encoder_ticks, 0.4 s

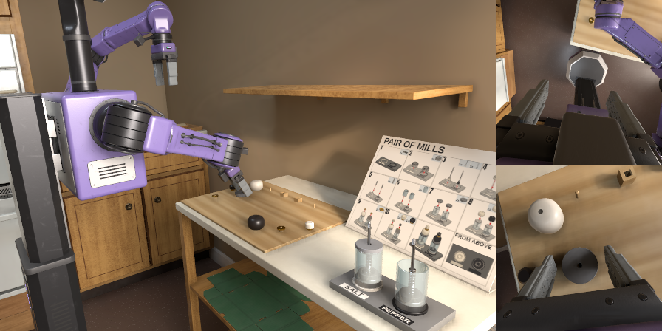R joints 69 -2 90 66 -111 -93 -68, 589 72 32, 49 -8 -87, -18 -98 -1, 76. L joints 153 43 71 107 94 129 -164, 351 150 456, 0 0 -100, 0 -100 0, 94. Torso joints 732. Base. Camera -198 -1058 475, 57 79 -24, 80 -60 -5
2838,2028,3074,2794,779,993,1274,76,3789,2541,2858,3268,3114,3514,179,94,732,0,0,2048

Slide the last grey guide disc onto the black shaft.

2839,2028,3074,2793,780,994,1274,42,3789,2542,2858,3268,3114,3515,179,94,732,0,0,2048
